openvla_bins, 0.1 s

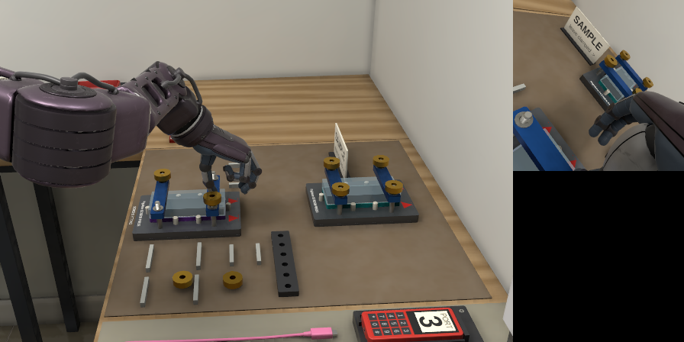R -43 25 935, 1 88 48, 95 -15 25, 35, tips 16 15 104, 20 63 105, 5 63 105, -8 33 55, -18 32 50. Base. Camera 537, -2 -88 -48

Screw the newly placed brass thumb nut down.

130 130 125 128 128 128 92 128 128 128 128 128 128 128 128 128 128 128 128 128 128 128 128 128 128
